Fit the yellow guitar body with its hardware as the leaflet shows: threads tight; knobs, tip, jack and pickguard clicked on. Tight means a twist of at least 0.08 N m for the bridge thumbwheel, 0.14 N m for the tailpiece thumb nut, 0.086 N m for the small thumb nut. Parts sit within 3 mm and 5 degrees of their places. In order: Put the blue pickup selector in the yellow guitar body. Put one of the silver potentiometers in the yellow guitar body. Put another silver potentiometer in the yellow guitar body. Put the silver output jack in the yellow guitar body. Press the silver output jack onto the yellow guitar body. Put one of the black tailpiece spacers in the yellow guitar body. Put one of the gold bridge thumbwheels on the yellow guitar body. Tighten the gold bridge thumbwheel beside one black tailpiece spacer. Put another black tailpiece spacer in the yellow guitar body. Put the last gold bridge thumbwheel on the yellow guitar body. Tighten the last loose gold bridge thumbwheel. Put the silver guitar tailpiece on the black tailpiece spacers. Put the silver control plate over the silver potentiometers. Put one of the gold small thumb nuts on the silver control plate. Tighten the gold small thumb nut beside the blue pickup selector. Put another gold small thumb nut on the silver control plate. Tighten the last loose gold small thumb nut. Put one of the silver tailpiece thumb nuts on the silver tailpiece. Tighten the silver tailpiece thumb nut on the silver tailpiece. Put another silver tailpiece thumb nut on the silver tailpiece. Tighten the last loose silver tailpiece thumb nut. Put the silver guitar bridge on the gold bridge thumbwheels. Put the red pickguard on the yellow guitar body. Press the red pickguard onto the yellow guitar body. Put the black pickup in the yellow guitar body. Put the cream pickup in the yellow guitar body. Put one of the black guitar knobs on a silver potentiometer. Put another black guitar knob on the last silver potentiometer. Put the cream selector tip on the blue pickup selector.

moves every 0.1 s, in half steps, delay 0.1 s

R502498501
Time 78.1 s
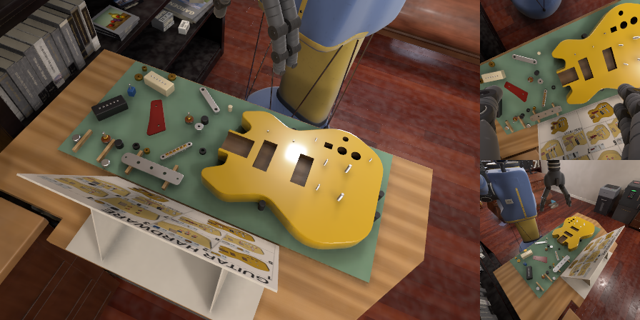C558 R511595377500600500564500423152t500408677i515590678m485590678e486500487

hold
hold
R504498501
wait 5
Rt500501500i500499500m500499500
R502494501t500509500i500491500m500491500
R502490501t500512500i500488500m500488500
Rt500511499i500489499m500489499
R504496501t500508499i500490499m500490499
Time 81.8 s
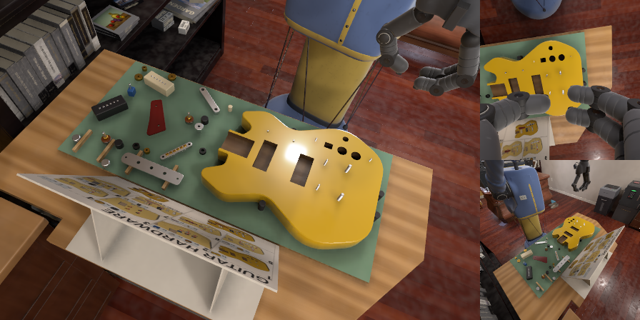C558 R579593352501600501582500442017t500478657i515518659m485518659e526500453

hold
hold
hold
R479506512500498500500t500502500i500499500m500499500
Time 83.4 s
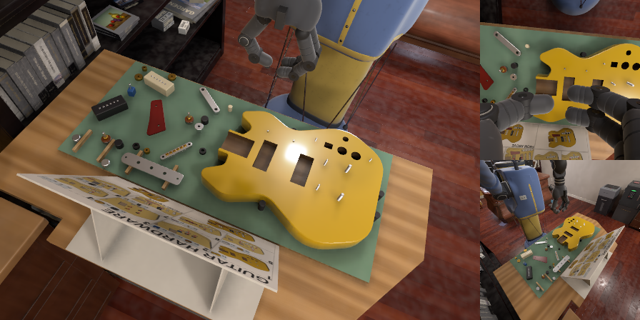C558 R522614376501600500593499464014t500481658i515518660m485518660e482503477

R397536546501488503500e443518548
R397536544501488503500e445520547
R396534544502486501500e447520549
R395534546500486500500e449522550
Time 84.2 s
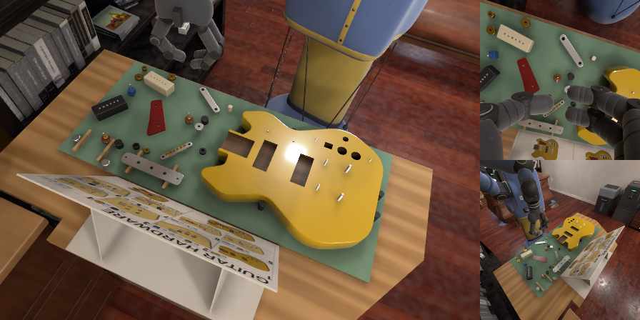C558 R477629395501600500598499482014t500481658i515518660m485518660e456514500

R399532545499488502500e439554546
R397534546499486502500
R397540546501486503500
R403550542501488503500
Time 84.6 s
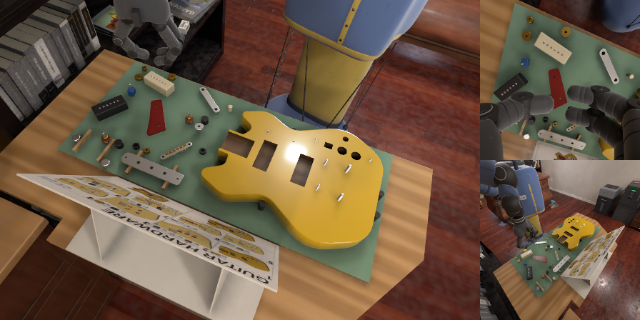C558 R454638405501600500600499492014t500481658i515518660m485518660e444523511

R415562536499488502500e456556529
R439578527499488502500e452572517
R464584517501492503500
R487568508501496503500
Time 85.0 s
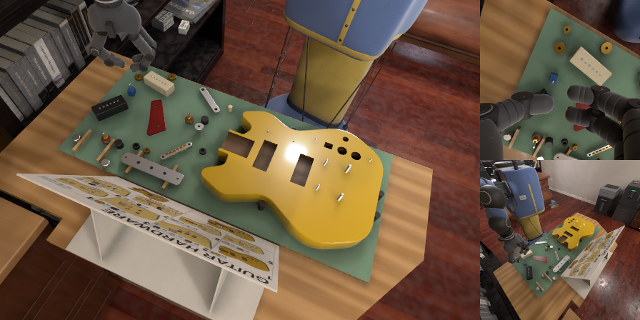C558 R438652411502600500600498501014t500481658i515518660m485518660e435534517

R499544502
R504518501
R504504501
hold
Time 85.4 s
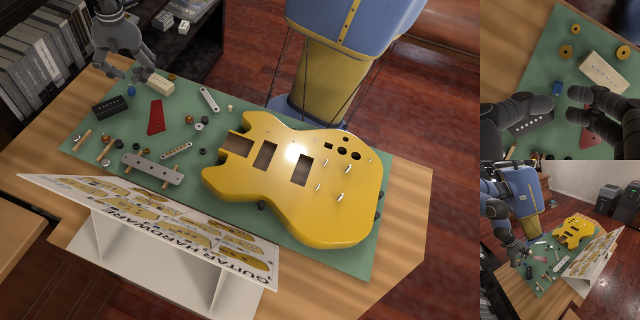C558 R437661412501600501600499502014t500481658i515518660m485518660e432541516

hold
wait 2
R505496498
R506496496
hold
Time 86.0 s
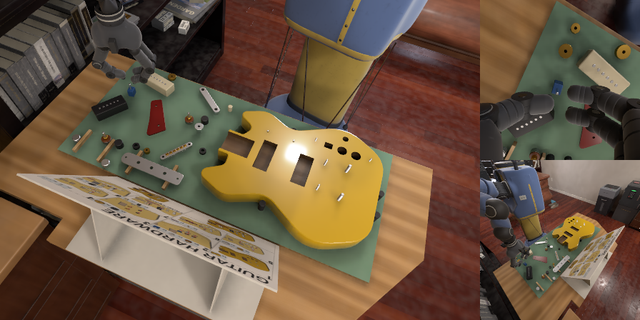C558 R437661412501600500600499502014t500481658i515518660m485518660e432541516

hold
hold
R498506495
R496518488e487530489
R497528490499500502500e477548492
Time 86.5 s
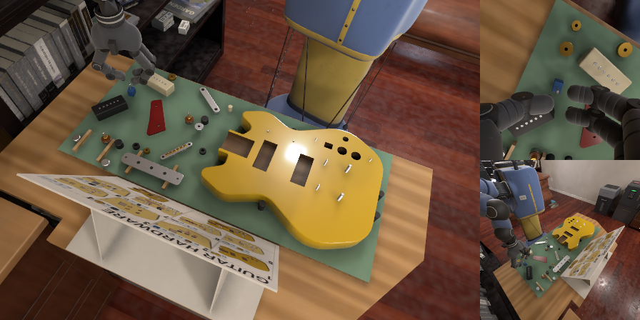C558 R437662411501600500600499502014t500481658i515518660m485518660e432541515

R501532496
R502530501
R504524501
R504514501
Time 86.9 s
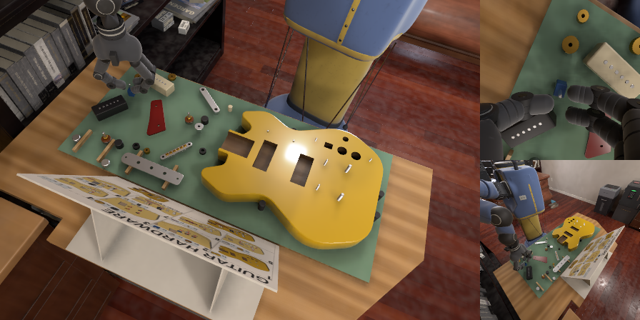C558 R436669409500600500600500502014t500481658i515518660m485518660e429548513

hold
hold
hold
R504496501498498499500t500505500i500495500m500495500
hold
